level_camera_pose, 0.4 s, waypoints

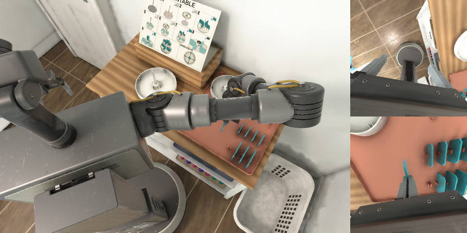R 188 909 427, 0 100 0, 85 0 -52, 3. L -530 691 456, 0 100 0, 94 0 35, 110. Base. Camera 1003, -5 89 45, 100 6 0
R547727357500600500585500448003 L367673364500600500594500535110 B500500500

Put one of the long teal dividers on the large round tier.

R531729384500600500590500456000
